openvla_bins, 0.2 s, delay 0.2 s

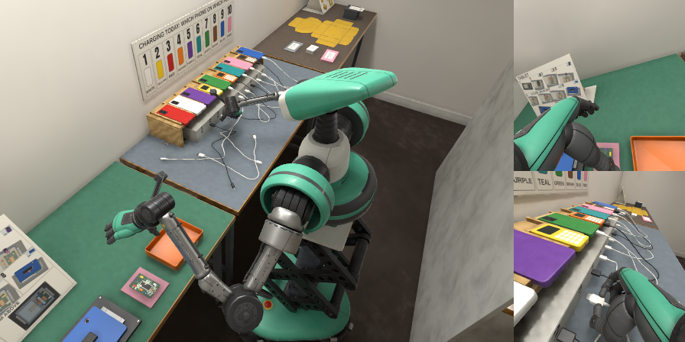R -158 -258 1578, -45 47 76, 45 -62 65, 5, tips 18 33 106, 18 60 108, 7 46 62, -10 44 55, -22 42 51. L -348 175 933, -6 56 83, 100 7 2, 96, tips 15 12 123, 21 -106 124, 4 -106 125, -13 -107 122, -28 -104 102. Base. Camera 1014, 6 -70 -72

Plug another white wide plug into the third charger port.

127 129 133 128 129 129 0 128 127 129 128 129 129 128 128 128 128 128 128 128 128 128 128 128 128 128 128 128 255 128 128 128 128 128 128 128 128 128 128 128 128 128 128 128 128 128 128
